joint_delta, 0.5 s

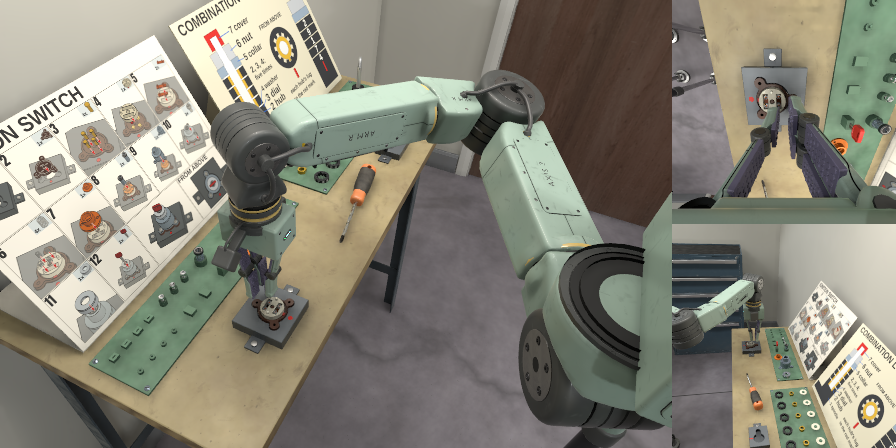R joints 66 98 -77 121 -77 97 -34, 628 -33 890, 1 0 -100, 100 2 1, 10. Torso joints 611. Base. Camera 359 332 1457, 28 -65 -71, -90 -43 4

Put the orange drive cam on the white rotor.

R481498480327469517348522 B500500500
